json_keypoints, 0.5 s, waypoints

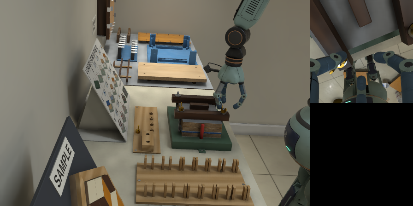R 322 -92 126, 1 0 -100, -72 -69 -1, 52, tips 0 -36 147, 28 16 147, -28 16 146. Base. Camera 471 1237 671, 8 -92 -40, -99 -11 7
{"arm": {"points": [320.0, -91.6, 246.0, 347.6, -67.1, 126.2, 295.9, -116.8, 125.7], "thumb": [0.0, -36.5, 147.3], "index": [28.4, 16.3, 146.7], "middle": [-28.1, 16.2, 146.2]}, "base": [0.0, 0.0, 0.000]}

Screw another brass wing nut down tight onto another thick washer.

{"arm": {"points": [304.2, -84.1, 246.0, 330.6, -72.2, 126.1, 278.9, -95.6, 125.8], "thumb": [0.0, -23.1, 144.1], "index": [28.2, 15.8, 147.1], "middle": [-28.1, 16.3, 146.2]}, "base": [0.0, -0.1, 0.000]}
